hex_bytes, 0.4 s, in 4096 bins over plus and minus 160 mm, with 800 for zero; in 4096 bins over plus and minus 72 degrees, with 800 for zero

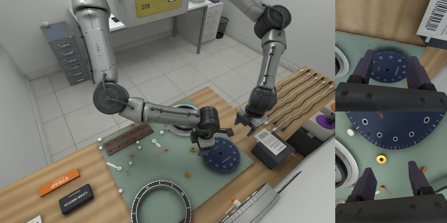R 146 656 368, -1 100 1, 23 1 -97, 60. L 343 626 443, 0 100 0, 57 0 -82, 60. Base. Camera 756, 1 77 64, 100 -2 0

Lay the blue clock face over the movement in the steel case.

7E7AAA8DB7FF7FF61B5D2771877A0580380080C5C9800800800
